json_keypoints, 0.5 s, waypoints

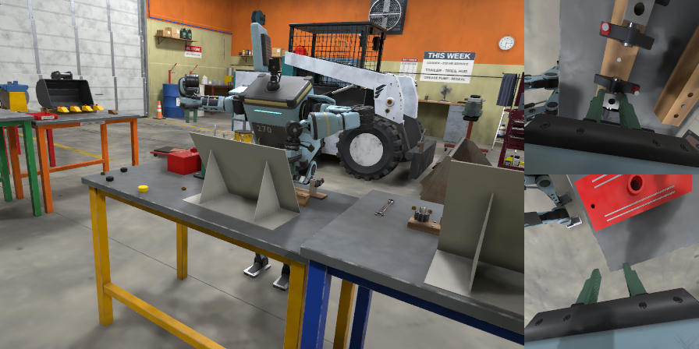R 377 -358 1006, 0 -1 -100, 99 -14 0, 40. L 444 310 845, 0 1 -100, 100 2 0, 26. Base. Camera 1785 1018 1269, -81 -52 -27, -55 83 6
{"right": {"points": [376.2, -357.3, 1126.4, 346.9, -353.8, 1006.3, 406.3, -362.1, 1006.5]}, "left": {"points": [444.1, 309.2, 965.3, 467.0, 310.6, 845.3, 421.5, 309.7, 845.3]}, "base": [0.0, 0.0, 0.000]}

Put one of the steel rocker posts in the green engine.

{"right": {"points": [376.3, -357.1, 1126.5, 346.9, -353.6, 1006.4, 406.3, -362.0, 1006.6]}, "left": {"points": [451.0, 290.6, 1049.8, 460.9, 289.0, 929.8, 441.5, 294.0, 929.8]}, "base": [0.0, 0.1, 0.000]}
